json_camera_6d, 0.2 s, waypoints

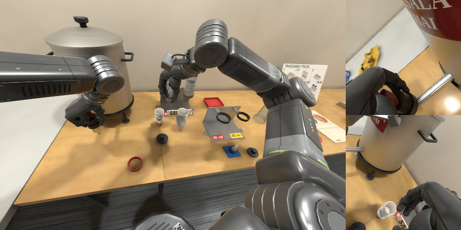R -15 -67 431, -10 71 69, -64 -58 50, 24, tips 15 27 124, 24 66 126, 6 66 125, -10 40 67, -21 39 59. L -292 27 422, -10 71 70, 99 2 11, 37, tips 15 -20 124, 24 -72 126, 6 -72 126, -10 -43 56, -22 -42 51. Head -32 36. Camera 499, 9 -71 -70
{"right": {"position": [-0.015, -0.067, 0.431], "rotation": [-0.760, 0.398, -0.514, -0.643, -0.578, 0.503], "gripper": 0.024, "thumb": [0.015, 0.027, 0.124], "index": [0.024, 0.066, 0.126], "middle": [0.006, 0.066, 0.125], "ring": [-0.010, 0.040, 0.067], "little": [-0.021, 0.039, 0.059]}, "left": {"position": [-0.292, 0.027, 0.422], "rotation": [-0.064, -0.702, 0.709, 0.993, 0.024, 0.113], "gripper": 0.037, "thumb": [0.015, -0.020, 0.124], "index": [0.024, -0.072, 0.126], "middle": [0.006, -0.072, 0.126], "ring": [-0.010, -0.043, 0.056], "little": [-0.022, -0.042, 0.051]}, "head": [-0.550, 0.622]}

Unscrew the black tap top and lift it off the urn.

{"right": {"position": [-0.015, -0.067, 0.431], "rotation": [-0.760, 0.398, -0.514, -0.643, -0.577, 0.503], "gripper": 0.024, "thumb": [0.015, 0.027, 0.124], "index": [0.024, 0.066, 0.125], "middle": [0.006, 0.066, 0.125], "ring": [-0.010, 0.040, 0.066], "little": [-0.021, 0.039, 0.059]}, "left": {"position": [-0.290, 0.027, 0.423], "rotation": [-0.060, -0.701, 0.711, 0.994, 0.024, 0.107], "gripper": 0.038, "thumb": [0.015, -0.020, 0.124], "index": [0.024, -0.073, 0.126], "middle": [0.006, -0.073, 0.126], "ring": [-0.010, -0.043, 0.056], "little": [-0.021, -0.042, 0.051]}, "head": [-0.551, 0.622]}
